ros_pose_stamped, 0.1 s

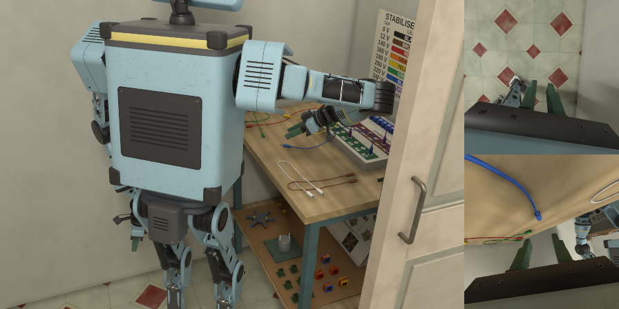R 407 -235 884, -2 82 -58, -100 -3 0, 40. L 34 289 474, -15 21 -97, 88 47 -4, 20. Base. Camera -1054 -537 1682, 80 30 -52, 34 -94 -2
right_pose: {position: {x: 0.4067, y: -0.2350, z: 0.8842}, orientation: {x: -0.636, y: 0.619, z: 0.329, w: 0.322}}
right_gripper: {position: 0.0405}
left_pose: {position: {x: 0.0344, y: 0.2885, z: 0.4737}, orientation: {x: -0.514, y: -0.848, z: -0.051, w: 0.121}}
left_gripper: {position: 0.0203}
base: {forward: 0.0000, left: 0.0000, turn_left: 0.000}

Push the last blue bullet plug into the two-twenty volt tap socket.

right_pose: {position: {x: 0.4064, y: -0.2328, z: 0.8721}, orientation: {x: -0.633, y: 0.617, z: 0.331, w: 0.329}}
left_pose: {position: {x: 0.0338, y: 0.2883, z: 0.4735}, orientation: {x: -0.514, y: -0.848, z: -0.051, w: 0.121}}
